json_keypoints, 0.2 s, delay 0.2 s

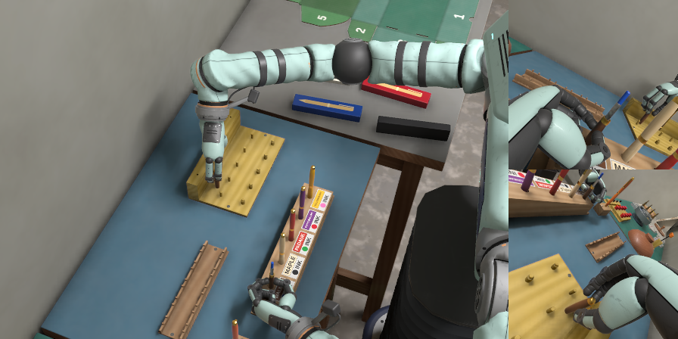R 602 -31 919, 0 -1 -100, -12 99 -1, 19, tips 13 24 105, 18 55 105, 4 55 105. L 441 182 915, 24 -94 -23, -97 -25 2, 0, tips 15 -29 90, 16 -47 91, 6 -38 54. Base. Camera 319 777 1999, 15 -60 -78, -97 -24 0
{"right": {"points": [601.8, -30.6, 1039.4, 603.9, -50.4, 919.5, 599.2, -12.0, 919.3], "thumb": [12.8, 23.7, 104.5], "index": [17.7, 54.9, 105.1], "middle": [3.7, 55.1, 104.9]}, "left": {"points": [412.8, 295.5, 943.3, 431.2, 179.8, 915.5, 451.0, 184.8, 915.1], "thumb": [14.9, -29.2, 89.8], "index": [15.5, -46.8, 91.3], "middle": [5.6, -37.6, 54.2]}, "base": [0.0, 0.0, 0.000]}

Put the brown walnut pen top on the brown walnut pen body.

{"right": {"points": [601.2, -30.0, 1032.8, 603.5, -50.0, 912.9, 598.7, -11.3, 912.7], "thumb": [12.9, 22.7, 104.8], "middle": [3.8, 55.1, 104.9]}, "left": {"points": [412.8, 295.6, 943.3, 431.4, 179.9, 915.5, 450.8, 184.8, 915.1], "thumb": [15.2, -32.1, 88.5], "index": [16.3, -43.0, 89.8], "middle": [5.6, -37.7, 54.3]}}
